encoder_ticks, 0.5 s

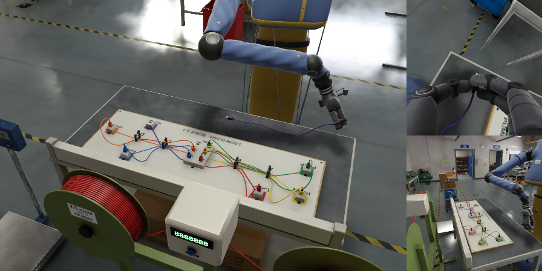R joints 64 16 -96 106 -50 -34 153, 589 252 140, 17 48 -86, 97 9 24, 1, tips 0 -15 159, 15 2 156, -15 16 161. Torso joints 931. Base. Camera 1975 -197 1184, -76 -10 -64, -13 99 0
2774,2227,961,3254,1483,1667,3791,1,0,-15,159,15,2,156,-15,16,161,931,0,0,2048

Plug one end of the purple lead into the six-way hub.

2926,2318,974,3411,1277,1738,3819,0,0,1,149,15,-4,153,-15,-3,151,931,0,0,2048
